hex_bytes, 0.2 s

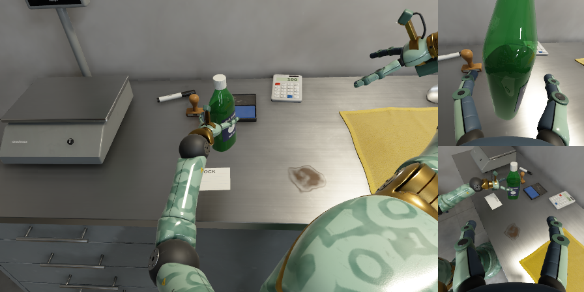R 237 301 502, -67 58 46, 53 -5 84, 83, tips 0 -50 96, 0 49 97. L -35 523 675, 30 22 93, 95 0 -31, 82, tips 0 47 97, 0 -46 98. Camera 638, -5 68 73, 100 7 0

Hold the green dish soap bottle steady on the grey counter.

8008008008008008000008008008008008008008037F88CE80C7FD7FC000800800800800800800
